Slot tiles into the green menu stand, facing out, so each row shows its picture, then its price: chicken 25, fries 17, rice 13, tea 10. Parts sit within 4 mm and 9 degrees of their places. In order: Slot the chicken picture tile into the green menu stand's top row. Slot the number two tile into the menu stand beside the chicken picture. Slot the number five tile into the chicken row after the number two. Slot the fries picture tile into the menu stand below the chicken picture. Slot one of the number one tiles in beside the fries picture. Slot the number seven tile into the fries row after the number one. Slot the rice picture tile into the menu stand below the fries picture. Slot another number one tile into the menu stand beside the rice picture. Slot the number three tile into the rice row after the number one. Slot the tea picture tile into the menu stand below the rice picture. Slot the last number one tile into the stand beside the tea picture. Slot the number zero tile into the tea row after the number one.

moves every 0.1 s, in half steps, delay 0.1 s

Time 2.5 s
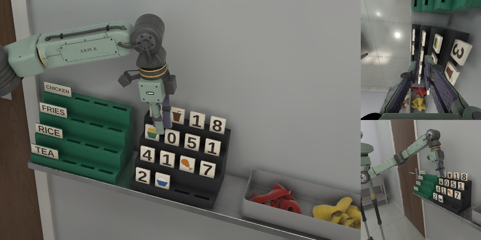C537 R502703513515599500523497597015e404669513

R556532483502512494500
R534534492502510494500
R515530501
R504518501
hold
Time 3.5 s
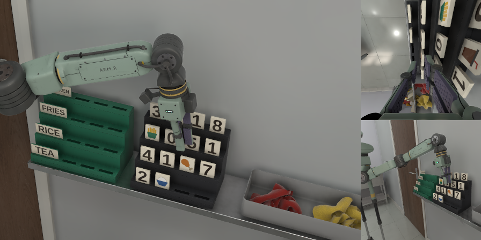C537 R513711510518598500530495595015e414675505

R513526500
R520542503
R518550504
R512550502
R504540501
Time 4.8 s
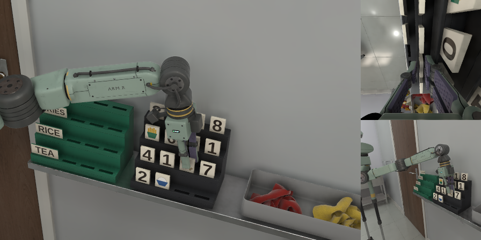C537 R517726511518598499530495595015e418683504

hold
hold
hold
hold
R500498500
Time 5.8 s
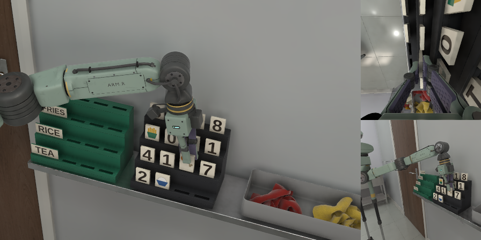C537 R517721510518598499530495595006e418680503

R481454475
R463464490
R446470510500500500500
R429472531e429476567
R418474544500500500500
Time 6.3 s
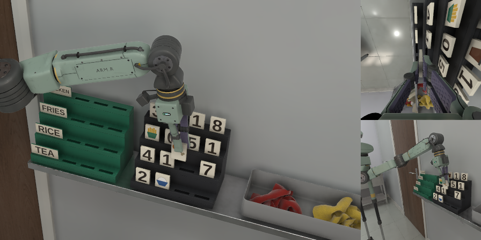C537 R509709507518598500530494595006e411674509

R413476553
R410478554
R410478556e416486550
R410476556e414484543
R412474555e418488536
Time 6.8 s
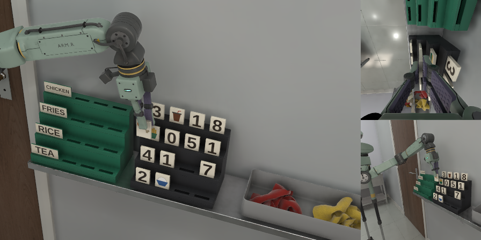C537 R486703520519598501530493595006e388669526

R412476555e418492532
R412478555e420494526
R410476556502500501500e417494523
R413476553e422496518
R418480551e430498513
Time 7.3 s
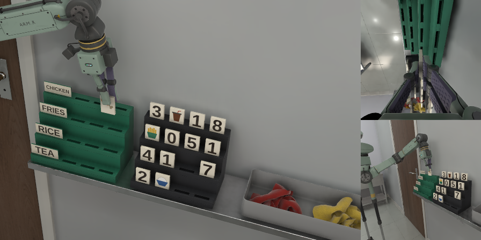C537 R463696535519598501530493595006e366667534

R429484548e440500510
R446490541e456502506
R469504536e471508505
R487516532
R498522518
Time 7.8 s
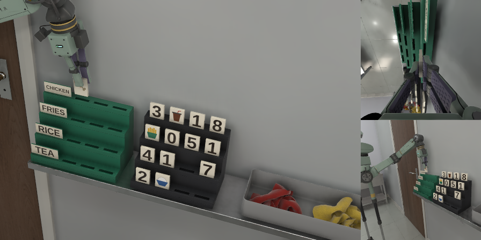C537 R446693546519598501530493595006e352667536

R500520506
R500512500
hold
hold
hold
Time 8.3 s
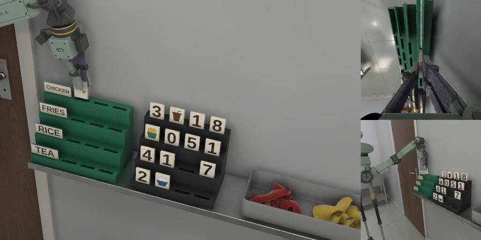C537 R446697549519598502530493595006e351670537

R500502500
R502506501
R503510503
R501512503
R500512500
R500512500
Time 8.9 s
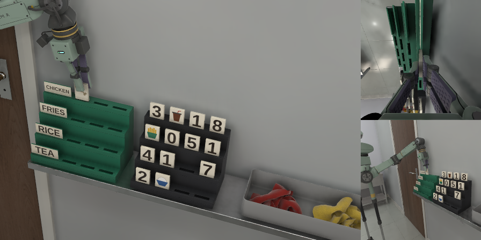C537 R446699549519598502530493595006e351671538

R500512500
R500512500
R500508500
R500504500503500499511
hold
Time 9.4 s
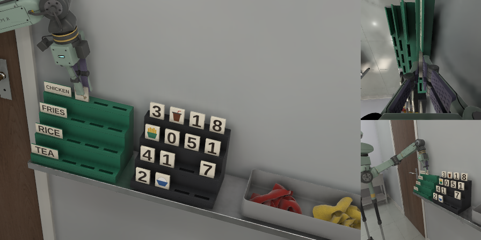C537 R446702549519598502530493595006e351672538

R500500500500498500500
hold
hold
hold
hold
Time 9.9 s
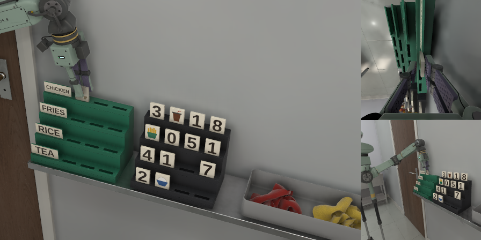C537 R446702549519598502529492595017e350672538

hold
hold
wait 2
R500490500e499488496
R500476500
R499456497
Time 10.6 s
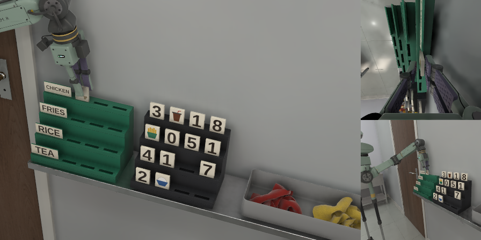C537 R446700549519598502529492595017e350672538

R500442494500502500497
R501448485501502503497
R506466475501500504500e517474487
R523494463500498506500e527480488
R539520454500500506500e540494492
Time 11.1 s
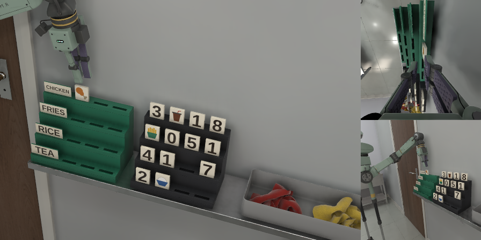C537 R447689545517599502530492595014e354665535

R556542447500500506500e552506494
R564554441500500506500e561512493
R569558439500500506500e566514490
R569558439501500504500e570516487
R571558439501498504500e571518483
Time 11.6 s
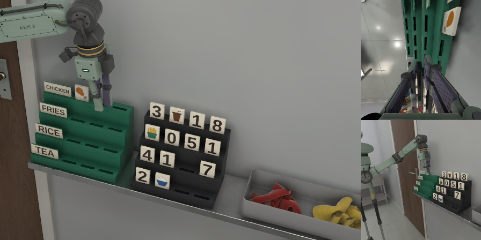C537 R463701530510599503530494595014e368666533

R571560439501500504500e574522480
R569560439501500504500e575524477
R566560440501500504500e577524471
R564558446501500504500e572524467
R556554458501500504500
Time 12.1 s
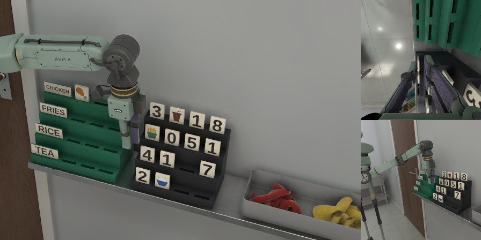C537 R482717514505600503530495595014e388672527

R540550482501500504500
R525552500501500504500
R513556506
R504556506
R501544503e497516508
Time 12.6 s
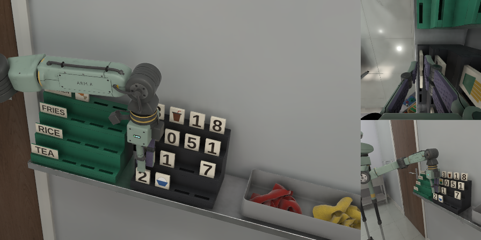C537 R490732511501600504530496595014e400680522

R499528502
R500514500
hold
hold
hold
R500498500500500500486
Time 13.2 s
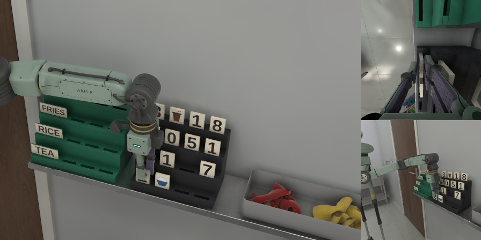C537 R490737511502600504530496595014e400682523

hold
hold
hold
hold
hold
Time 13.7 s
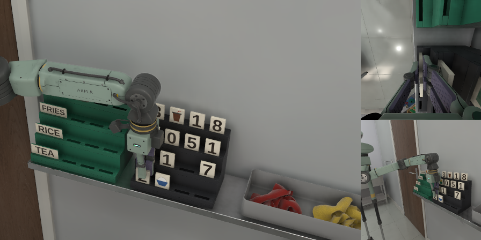C537 R490737511502600504530496595006e400682523

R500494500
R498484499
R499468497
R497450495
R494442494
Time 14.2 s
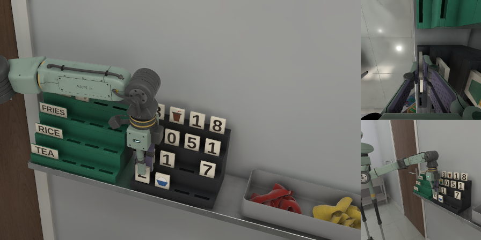C537 R489732511502600504530496595007e399681523

R488442492502500501500e492464493
R477444505
R462444525
R451444547
R444442561e446470522
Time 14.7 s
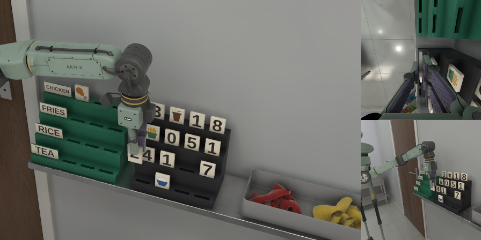C537 R483717513502600505530495595006e395673523

R441440569502500501500e443466519
R440442566
R442442567
R442442567
R448448561502498501500e456478506
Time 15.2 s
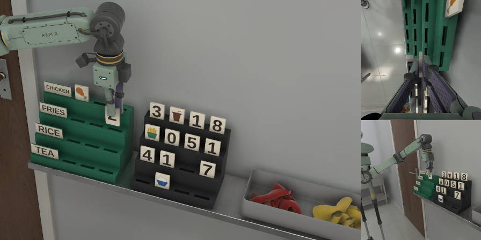C537 R467701531502600505530494595006e381666528

R456458555e465478503
R469476549502500501500e478488503
R487498540e491502503
R497516528502500501500
R503522511
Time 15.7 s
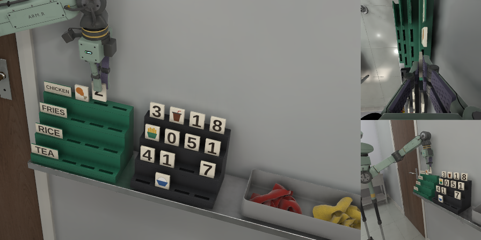C537 R459695544502600506530494595006e373663530

R501516503
R500508500
hold
hold
hold
R500502500501500498500
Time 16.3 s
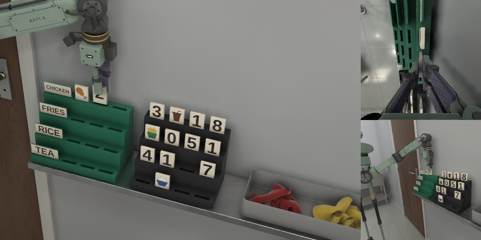C537 R459697545502600507530493595006e373664531

R502504501
R502508501
R500512500
R500512500
R500512500
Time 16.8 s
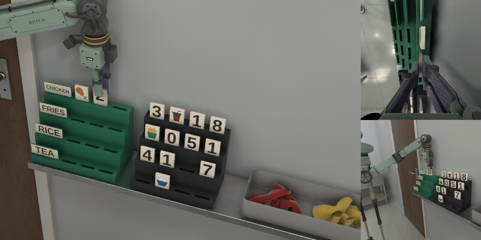C537 R459699545503600507530492595006e372665531

R500512500498500499500
R499508502
R499504502500500500510
hold
hold
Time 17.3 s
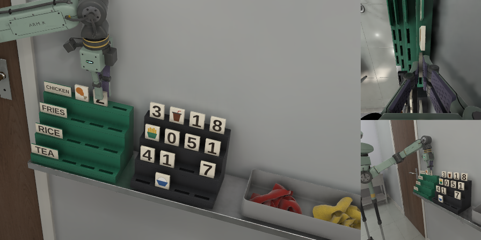C537 R459702545503600507530493595008e371667532

R500500500
hold
hold
hold
hold
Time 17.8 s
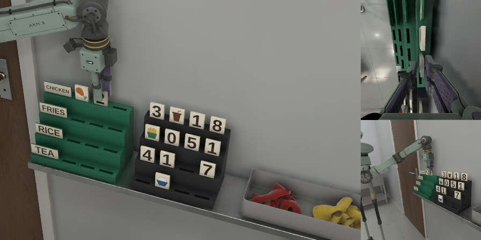C537 R459702545503600507530492595016e371667532

hold
hold
R500488500
R501476498
R508462494e513478485
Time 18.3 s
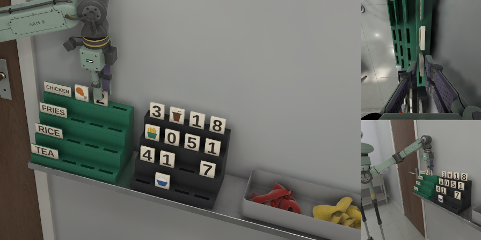C537 R459700545503600507530493595016e372666532

R520456490e527476477
R546462477497502495500e542484474
R569478464497502491500
R589494454496500488500
R599502449496500486500
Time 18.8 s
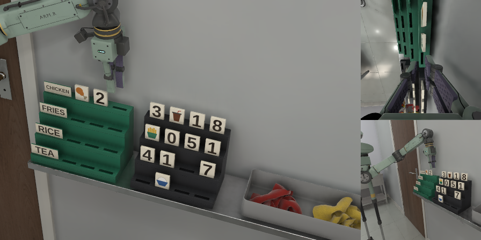C537 R471691539507600505530493595016e380662526

R602508447496500486500
R602508447496502486500e572508454
R601508449498502487500
R599506449498500487500
R596510452496500486500
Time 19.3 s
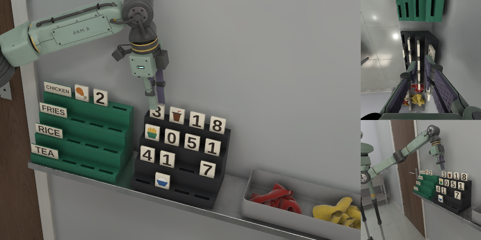C537 R498693525518598501530493595016e401665515

R590512458496500486500
R576516468496500486500
R563526481497500484500
R540544501496500486500
R519560513498502487500e472530558
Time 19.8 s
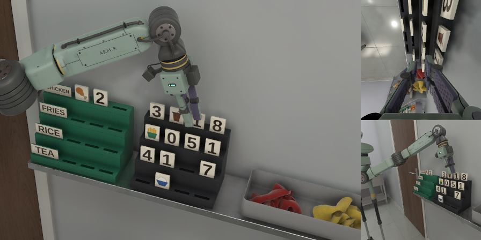C537 R518698516530595497530494595016e417670499

R504564512499500491500
R498560506
R500546500
R500530500
R499514502
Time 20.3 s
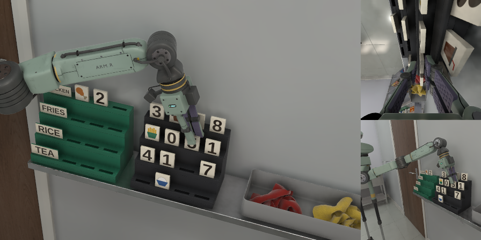C537 R519713518534594496530493595016e411678510

hold
hold
hold
R500500500500502500484
hold
hold
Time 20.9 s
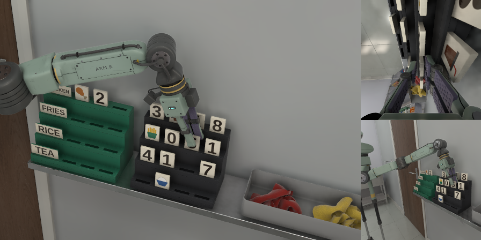C537 R519714518534594495530493595014e411679511

hold
hold
hold
hold
hold
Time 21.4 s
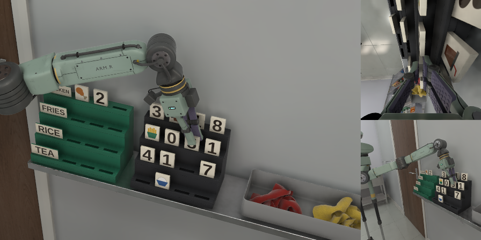C537 R519714518534594495530493595006e411679511

R500494500
R501482498
R499464496
R497446495
R495436490
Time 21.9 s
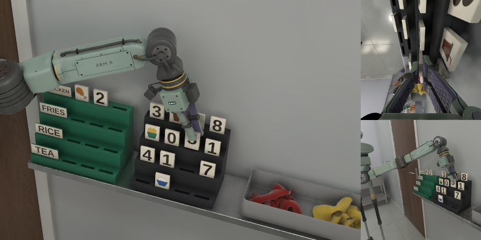C537 R519708518534594495530494595006e412677510

R492438485e501464479
R475448492
R454462506
R432478526
R415486541
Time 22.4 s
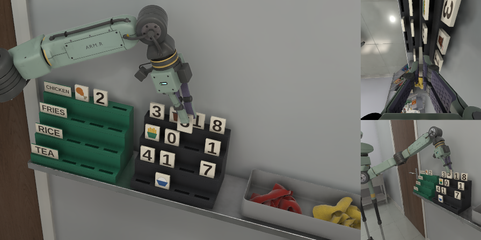C537 R512695517535594496530493595006e408670510

R404492548500500500500e404492573
R401494549e401492564
R399494551e399496555
R401496551
R410498548
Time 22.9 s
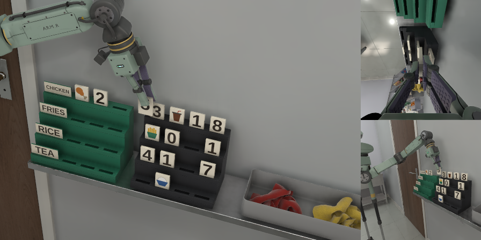C537 R486693529536593497530492595006e383668528

R424500544
R442506540
R469516536e469506511
R489522526e485506506
R497522514502500501500
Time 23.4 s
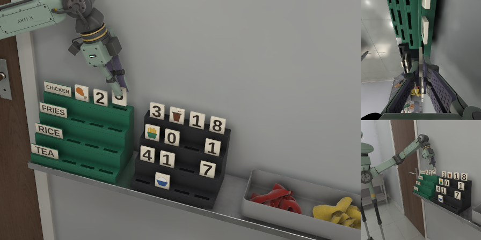C537 R471694540535594496530493595006e366670535

R501518504
R500508500
hold
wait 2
R500502500
R500506500
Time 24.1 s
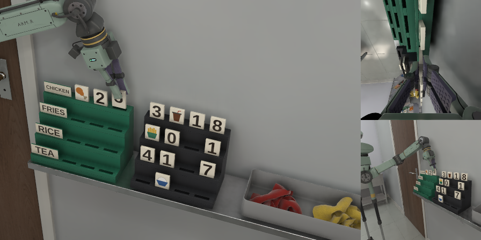C537 R471697541535594497530492595006e365672536

R500508500499498497500
R500510500
R499512502
R499512502
R500512500
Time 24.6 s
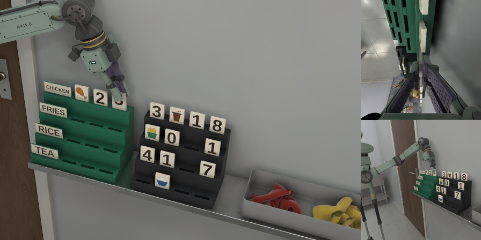C537 R471700541536593497529492595006e364673537

R500510500
R500506500
R500504500500500500511
hold
R500500500
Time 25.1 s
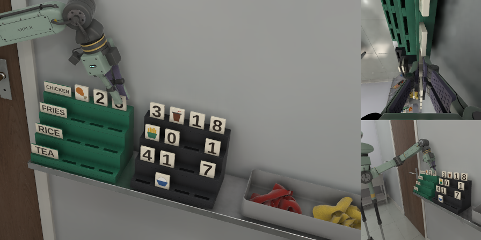C537 R471702541536593497529492595007e364675537

hold
hold
hold
R500488500
R500474500
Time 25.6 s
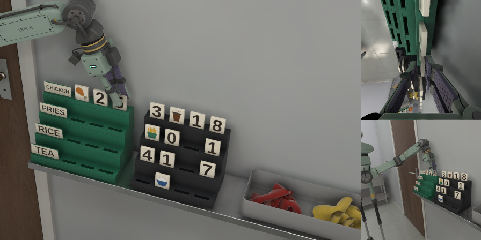C537 R471702541536593497529492595017e364675537

R503458497
R511452491501500503497e523468482
R531462477503500511500e555460468
R549482459504500520497e587466455
R568504442505500523500e607478445
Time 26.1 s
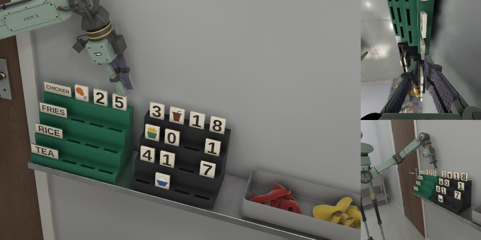C537 R475692538531595497530493595014e370668533

R575518439505498523500e614490437
R570526447505498523500e611500432
R559534461505498523500e602508428
R537546485505498523500
R518556504506498521500
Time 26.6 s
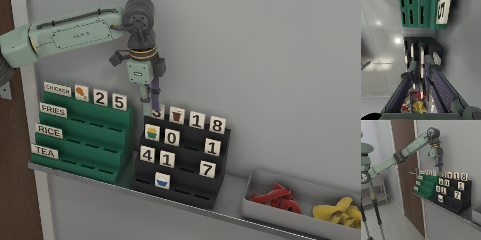C537 R493698525509600501530496595014e400666516

R508562509504500512500
R504560506
R501546504
R500530500500500500500
R501514498
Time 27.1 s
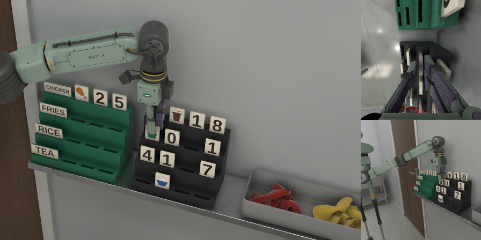C537 R494712526501600504530496595014e407673513

hold
hold
hold
R500500500500500500486
hold
hold
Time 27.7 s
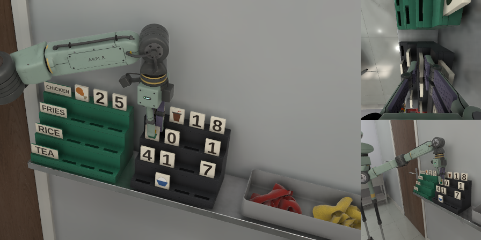C537 R494713526501600504530496595012e406674514

hold
hold
hold
R500498500
R498490499
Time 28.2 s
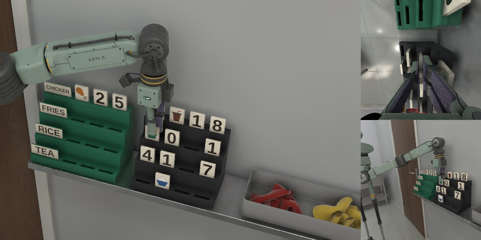C537 R494713526501600504530496595006e406674514

R498478499
R499466496e503478486
R496460492
R482466490
R467480491
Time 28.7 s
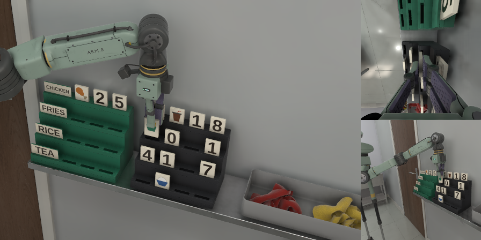C537 R494706525502600504530496595006e407671512

R446488503
R428494514
R411498525e411490559
R405498532e407486551
R401498532e400490547
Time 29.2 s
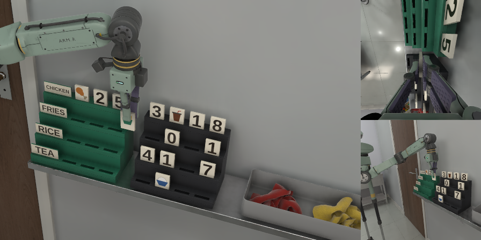C537 R476704528502600504530495595006e390667524

R401498532e405494540
R403500533e405498534
R408500530e413500526
R424502527e429502518
R438506528e441504512
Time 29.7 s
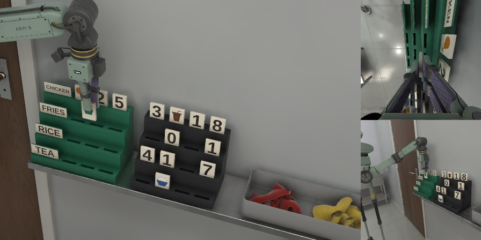C537 R451704536502600504530496595006e365666534

R463514528
R485522527
R497524516
R500520506
R500512500
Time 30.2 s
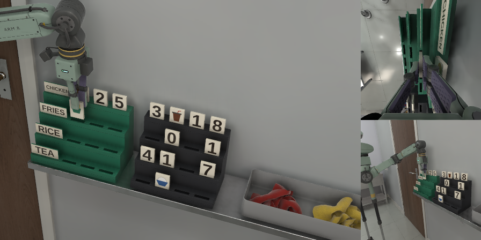C537 R444708542501600503530496595006e356669536

R500504500
hold
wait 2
R502502501
R502506501502498501500
R502510501
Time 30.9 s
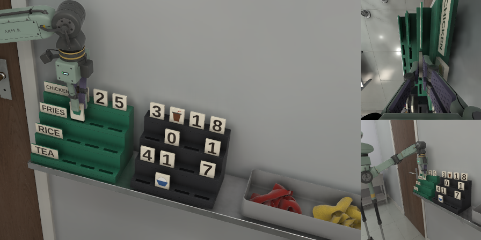C537 R444709542501600504530496595006e356669537

R500512500
R500512500
R500512500
R500510500
R500508500
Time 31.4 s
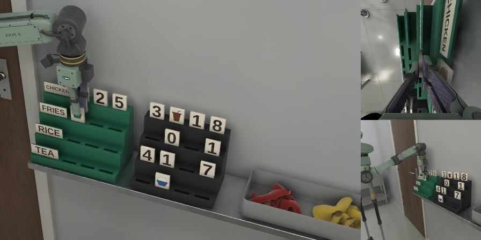C537 R445713542501600505530495595006e356671537

R500504500500500500510
R500502500500500500509
hold
hold
hold
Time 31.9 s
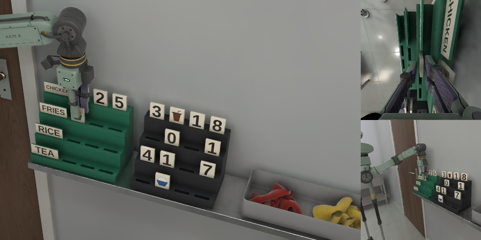C537 R445713542501600504529495595016e356671538

hold
hold
hold
hold
hold
